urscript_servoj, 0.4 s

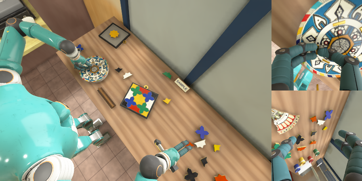R joints 105 118 -88 124 64 -63 42, 477 -517 996, 54 -36 -76, 83 10 55, 96, tips 0 -59 145, 12 58 146, -12 51 146. L joints 79 81 -60 130 -93 84 27, 386 245 860, 0 -1 -100, 75 -66 0, 0, tips 0 10 129, 12 -7 130, -12 -7 130. Torso joints 424. Base. Camera 389 -332 1636, 19 26 -94, 76 -65 -3
servoj([1.8263, 2.0527, -1.5307, 2.1632, 1.1096, -1.1028, 0.7364]) # right
rq_move(60) # right
set_thumb([0.000, -0.059, 0.145]) # right
set_index([0.012, 0.058, 0.146]) # right
set_middle([-0.012, 0.051, 0.146]) # right
servoj([1.3798, 1.4154, -1.0506, 2.2630, -1.6264, 1.4682, 0.4662]) # left
rq_move(254) # left
set_thumb([0.000, 0.010, 0.129]) # left
set_index([0.012, -0.007, 0.130]) # left
set_middle([-0.012, -0.007, 0.130]) # left
set_torso([0.424])
set_base([0.000, 0.000, 0.0000])

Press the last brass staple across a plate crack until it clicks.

rq_move(61) # right
servoj([1.3703, 1.4013, -1.0584, 2.2467, -1.6449, 1.4622, 0.4780]) # left
rq_move(255) # left
set_thumb([0.000, 0.008, 0.128]) # left
set_index([0.012, -0.006, 0.130]) # left
set_middle([-0.012, -0.006, 0.129]) # left
